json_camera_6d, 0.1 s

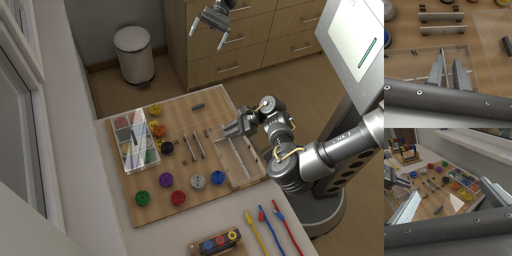R 53 -339 1229, -41 88 -25, -90 -44 -7, 110. L 135 15 1242, -71 42 57, -4 -83 55, 19. Base. Camera 1852, 0 -55 -83
{"right": {"position": [0.053, -0.339, 1.229], "rotation": [0.170, -0.198, -0.965, -0.897, -0.437, -0.068], "gripper": 0.110}, "left": {"position": [0.135, 0.015, 1.242], "rotation": [-0.708, -0.368, -0.602, -0.039, -0.832, 0.554], "gripper": 0.019}, "base": [0.000, 0.000, 0.000]}

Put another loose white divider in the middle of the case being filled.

{"right": {"position": [0.054, -0.339, 1.230], "rotation": [0.170, -0.198, -0.965, -0.897, -0.437, -0.069], "gripper": 0.110}, "left": {"position": [0.116, 0.019, 1.234], "rotation": [-0.702, -0.471, -0.534, 0.135, -0.825, 0.549], "gripper": 0.019}, "base": [0.000, 0.000, 0.000]}
